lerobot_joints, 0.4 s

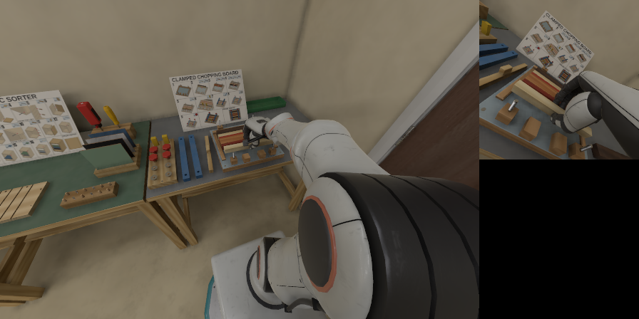R joints 24 -14 134 55 23 -81, 555 -114 84, 26 -1 -96, 96 -1 26, 16, tips 22 49 176, 34 86 177, 10 86 177, -15 61 79, -31 59 72. Torso joints 369. Base. Head -19 47. Camera 16 130 595, 65 -22 -73, -33 -94 0
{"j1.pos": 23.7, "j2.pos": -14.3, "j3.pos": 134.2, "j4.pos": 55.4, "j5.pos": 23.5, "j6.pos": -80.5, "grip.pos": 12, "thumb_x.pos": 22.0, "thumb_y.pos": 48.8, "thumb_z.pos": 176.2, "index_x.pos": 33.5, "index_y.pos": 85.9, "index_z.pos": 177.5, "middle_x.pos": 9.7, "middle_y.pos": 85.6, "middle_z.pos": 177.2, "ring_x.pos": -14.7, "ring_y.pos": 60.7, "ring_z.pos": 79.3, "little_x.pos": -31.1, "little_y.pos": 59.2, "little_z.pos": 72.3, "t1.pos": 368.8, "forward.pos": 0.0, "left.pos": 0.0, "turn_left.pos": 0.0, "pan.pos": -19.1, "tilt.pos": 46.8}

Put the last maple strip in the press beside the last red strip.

{"j1.pos": 23.2, "j2.pos": -13.3, "j3.pos": 132.8, "j4.pos": 48.4, "j5.pos": 24.3, "j6.pos": -74.6, "grip.pos": 1, "thumb_x.pos": 26.7, "thumb_y.pos": 86.8, "thumb_z.pos": 160.1, "index_x.pos": 30.7, "index_y.pos": 67.8, "index_z.pos": 171.0, "middle_x.pos": 8.0, "middle_y.pos": 68.0, "middle_z.pos": 169.4, "ring_x.pos": -14.3, "ring_y.pos": 60.5, "ring_z.pos": 79.3, "little_x.pos": -30.4, "little_y.pos": 59.1, "little_z.pos": 72.3, "t1.pos": 368.8, "forward.pos": 0.1, "left.pos": 0.0, "turn_left.pos": 0.0, "pan.pos": -19.1, "tilt.pos": 46.8}
